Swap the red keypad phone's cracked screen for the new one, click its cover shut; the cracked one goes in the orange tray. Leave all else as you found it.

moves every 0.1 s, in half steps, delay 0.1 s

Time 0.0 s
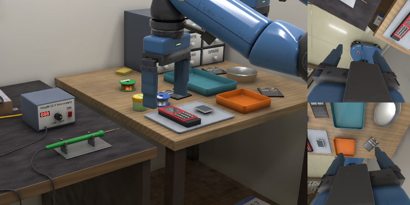C520 R567573575500600500561500579094e623539522 L505581473500600500561500579094e565545426

hold
B503501500
B509505500
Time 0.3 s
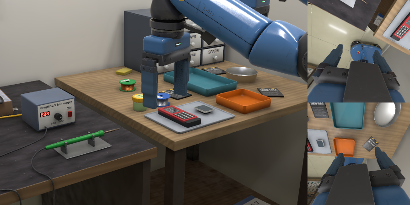C520 R567573575500600500561500579094e623539522 L505580473500600500561500579094e565545426

B517509500
B521511499
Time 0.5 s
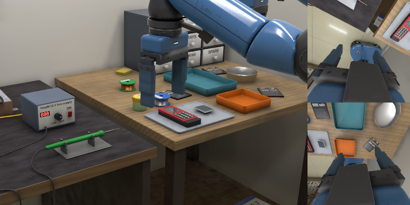C520 R565572575499600500561500579094e621539523 L503580474500600500561500579094e564545426

B520510499
B513507500
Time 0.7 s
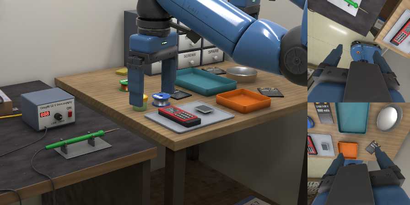C520 R559573576500600500561500579094e616539524 L497581475500600500561500579094e558545427

hold
hold
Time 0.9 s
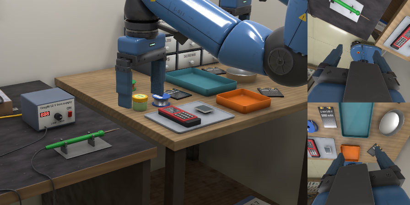C520 R555573577501600500561500579094e612539524 L493582476501600500561500579094e555545428

R506498484499504507494 B500500500
R490508469495506513482
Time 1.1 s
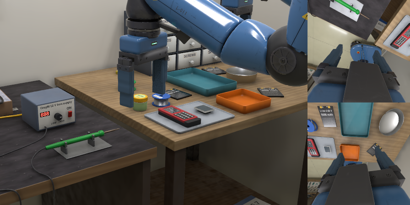C520 R557573576499600500561500579094e612539524 L495580475500600500561500579094e554545428

R472518454490510516500
R464522442484514518469
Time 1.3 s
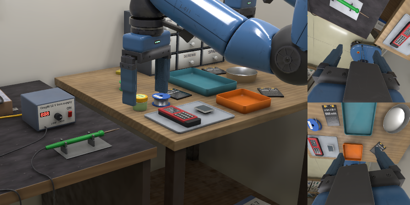C520 R555574572493600497563506577094e614540523 L495580475500600500561500579094e554545428

R469524433481516522500
R472522429482516524466
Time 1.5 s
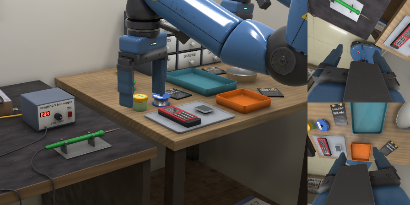C520 R550577565486599492567516573076e616542520 L494581476500600500561500579094e554545428

R473520429483516525500
R472520429483518525482
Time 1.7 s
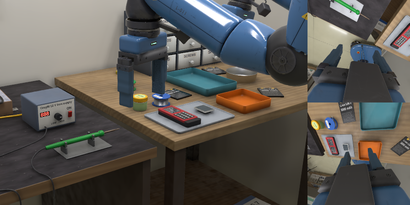C520 R547579557476596486569527567049e619544516 L494581476500600500561500579094e554545428

R467522429482518524500
R465522430482516524486 L499500503500500500496
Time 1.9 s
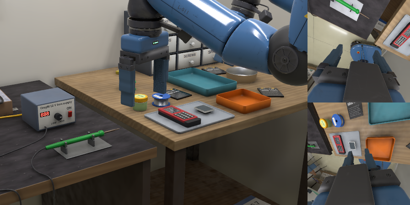C520 R544582549466592482571537560036e623546512 L495580476500600500561500579094e554545428

R466520432483516525500 L508502518500502500500
R468520431483516525492 L521504536500506500487
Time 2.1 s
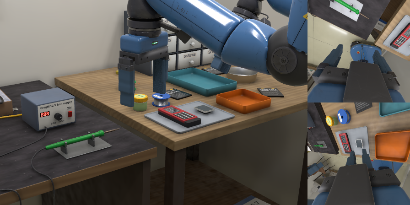C520 R540584541457588478571547553022e627547507 L494581476500600500561500579094e554545428

R471520432483518525500 L534506559500510500500
R471522432483518525494 L543508577500514500492
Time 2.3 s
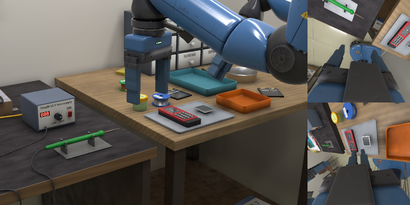C520 R536586533448582476569557545014e632548503 L497581481500600500563500577081e555544429

R469524433483516525500 L549510587500516500500
R469528433483516525493 L550512589500516500495
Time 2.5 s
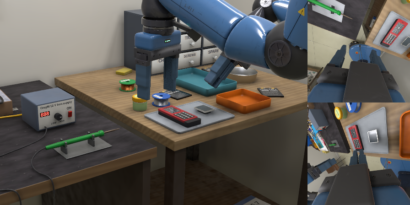C520 R533589526439575475566566536007e636549500 L503582491500600499568500574074e555544433

R470528437485516525500 L548518588501514502500
R476528443486514522500 L547526586503514501496
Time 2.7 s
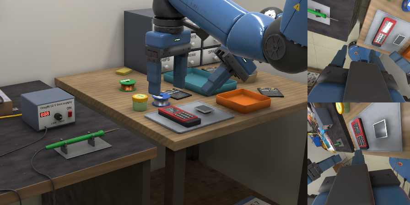C520 R530592518430567474561574527000e640549497 L508584501500600499572501569069e555542438

R482522457490512516500 L543536579502514499500
R489514472494508511500 L537542569502512499500
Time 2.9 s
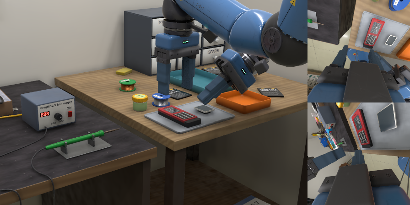C520 R527595512424561475557580520000e644549495 L513588510499600500576501565065e556541442

R494506487 L527538549502508499500
R498504496499500503500 L516526530500504500500
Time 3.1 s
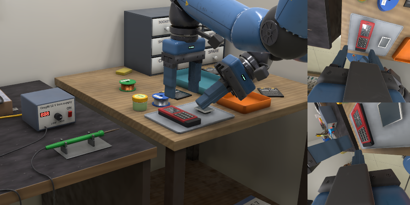C520 R526596510422557476555582518000e645549494 L517592517500600499578501562065e556539447

L507512515
L502504504503502501500
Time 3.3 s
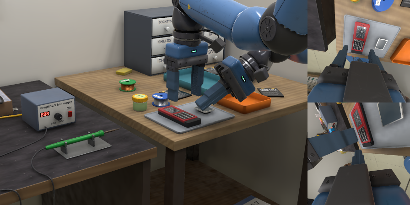C520 R526597510421557476554582517000e645549494 L518595520499600499579501561065e556538449

hold
L499500498500500500500
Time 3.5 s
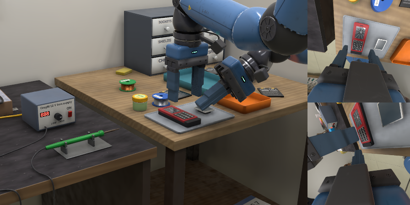C520 R526597510421557476554582517000e645549494 L519595520499600500580501561065e556538450

hold
hold
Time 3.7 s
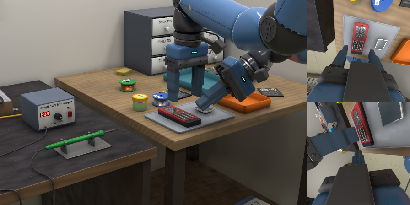C520 R526596510421557476554582517000e645549494 L518595520499600500579501561065e556538449

R496514502 L498514501500500500496
R494528501 L496532502500500500492
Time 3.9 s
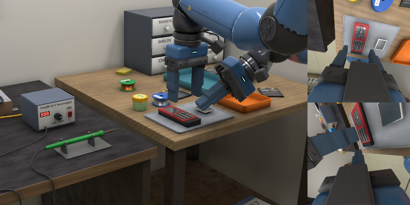C520 R526597510421557476554582517000e645549494 L518595520499600500579501561065e556538450

R496534500 L496542500
R496532500 L494542501
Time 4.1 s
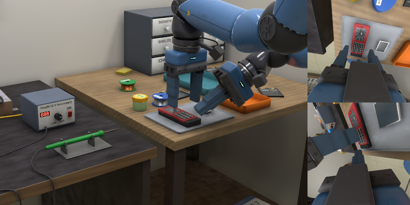C520 R525601510421557476554582517000e644549495 L518600520499600500579501561057e556537450

R498526501 L496534500
R500518500 L500522500
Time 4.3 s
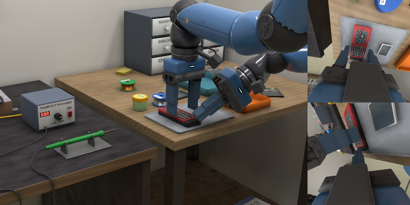C520 R525604510421557476554582517000e643549495 L517605520499600500579501561057e556537450

R502514499 L500512500
hold
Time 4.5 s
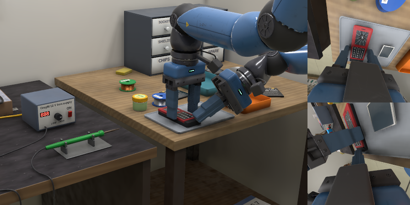C520 R525604510421556476553583518000e642549496 L518607520499600500579501561057e555537451

hold
L498500501500500500478
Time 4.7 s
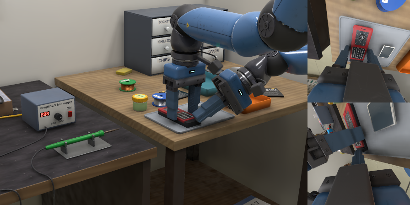C520 R525604510420555476553583518000e642549496 L518607520499600500579501561057e555536451

hold
hold
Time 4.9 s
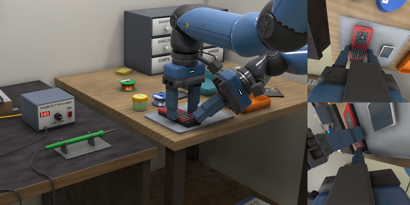C520 R525604510420555476553583518000e642549496 L517607520499600500579501561057e555537451

hold
hold
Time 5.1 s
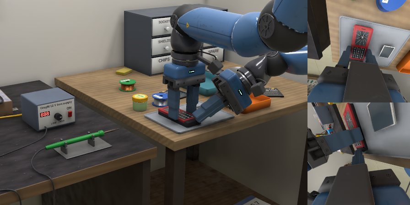C520 R525604510420555476552583518000e642549496 L518607520499600500579501561046e555537451

hold
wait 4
L497502504
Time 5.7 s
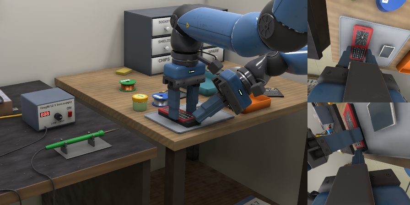C520 R525604510420555476553583518000e642549496 L518607520499600500579501561046e555537451

hold
hold
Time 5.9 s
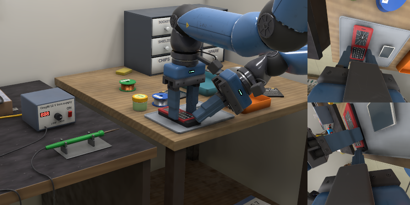C520 R525604510420555476552583518000e642549496 L517607520499600500579501561046e555537451

L497496504
L497490504
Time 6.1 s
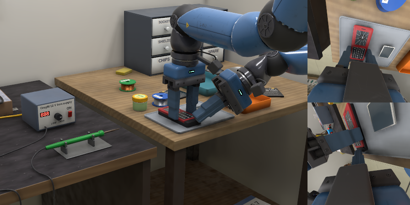C520 R525604510420555476553583518000e642549496 L517607520499600500579501561046e555537451

L497488504
L498488501
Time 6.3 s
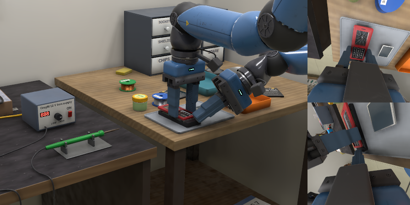C520 R525604510420555476553583518000e642549496 L517605521499600500579501561046e555537451

hold
hold
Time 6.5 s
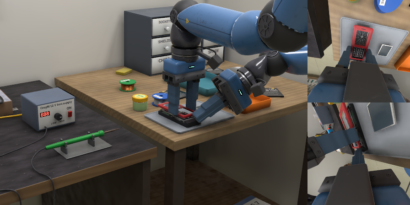C520 R525604510420555476553583518000e642549496 L517604521499600500579501561046e555537451

hold
L498500501
L498498501
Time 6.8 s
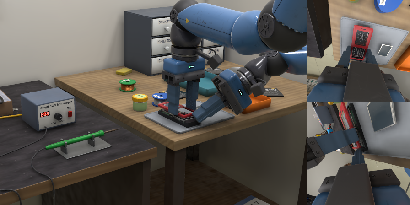C520 R525604510420555476553583518000e642549496 L517604520499600500579501561046e555537451

L498484501
R502510499 L498466501
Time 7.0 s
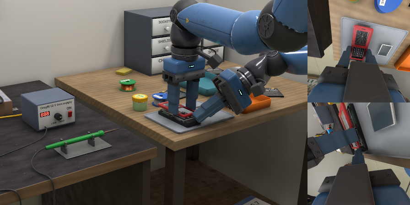C520 R525604510420555476553583518000e642549496 L517603520499600500579501561046e555537451

R502494499 L497444499
R501474502499498494510 L494430496
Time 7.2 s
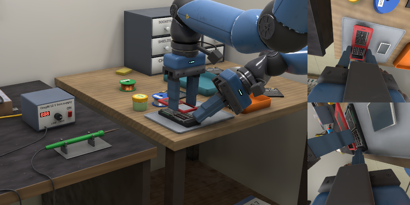C520 R525604510420556476553583518000e642549496 L517600520499600500579501561046e556537450

R493468508507494486508 L472436482
R487478515513492476512 L446452465
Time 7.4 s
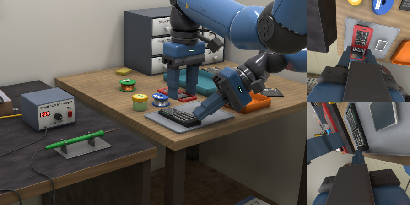C520 R525602510422557475554582518000e643550495 L516592520499600500579501561046e555537450

R482490519515490471500 L431474455
R481502522516490468513 L422492450
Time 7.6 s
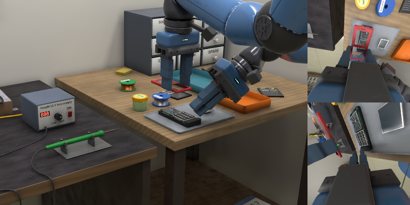C520 R523599512428565476560576523006e639549497 L511586516499600500579501561046e553537449

R481506522516490468500 L421498449
R481504522516488468515 L423498452
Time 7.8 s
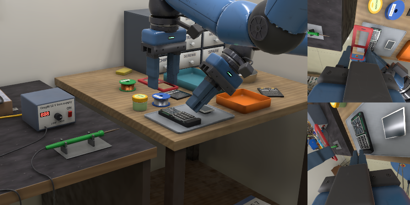C520 R521599514437574477568567530010e633549499 L502585511499600500579500561046e550537447

R483502521516488468500 L430498453
R486500522514488469507 L437498459
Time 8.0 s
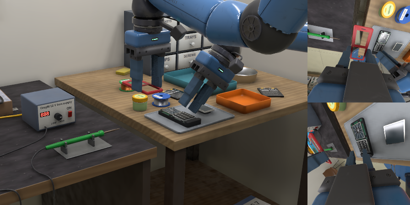C520 R519600517448583480574556538025e625547502 L493585505500600500579500561046e546536446

R486500522514488469500 L453496469
R484500523517490470506 L468498479
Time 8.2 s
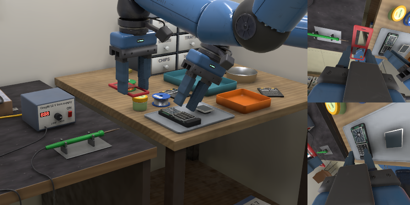C520 R517600519459589483578545544032e617545504 L486585501500600500579500561046e543535444

R484500523517490470500 L484500490
R484500523516488468506
